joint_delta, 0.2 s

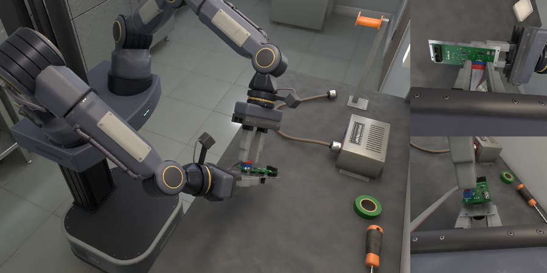R joints 13 40 1 92 73 39 25, 628 -156 970, 57 69 -44, 81 -41 42, 20. L joints -30 59 -18 55 36 59 151, 612 -125 1008, 9 -62 -78, -57 -67 47, 24. Torso joints 505. Camera 761 -645 1576, -33 65 -69, 89 45 0

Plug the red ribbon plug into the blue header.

R498498503502502503500480 L503514508502508482492476
